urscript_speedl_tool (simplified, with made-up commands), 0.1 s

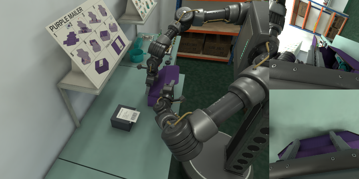R 47 771 848, -17 98 4, 22 0 98, 86. L 180 653 750, 39 -3 92, 12 99 -2, 2. Base. Camera 841, -4 68 73, 100 5 0

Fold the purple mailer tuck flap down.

right: speedl(in_tool([0.000, 0.000, 0.000, 0.00, 0.00, 0.00]), a=5)
right: rq_move(55)
left: speedl(in_tool([-0.001, 0.057, 0.000, -0.21, 0.00, 1.21]), a=5)
left: rq_move(254)
set_base([0.000, 0.000, 0.00])
